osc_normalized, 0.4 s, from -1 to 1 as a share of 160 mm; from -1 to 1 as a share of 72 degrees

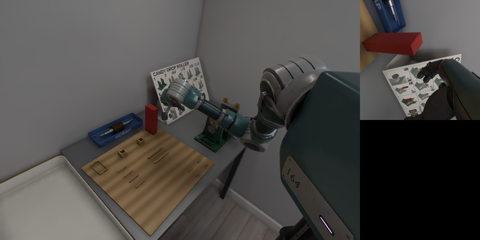R 212 -613 202, -51 -44 -74, 70 -71 -7, 75, tips 15 2 124, 24 92 125, 6 92 125, -10 40 66, -21 39 59. Base. Camera 351 146 703, -18 -78 -60, -98 14 11

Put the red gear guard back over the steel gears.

[0.497, -0.170, -0.024, 0.190, -0.245, -0.026, -0.56, 0.000, 0.000, 0.000, 0.000, 0.000, 0.000, 0.000, 0.000, 0.000, 0.000, 0.000, 0.000, 0.000, 0.000, 0.000, 0.000, 0.000, 0.000]
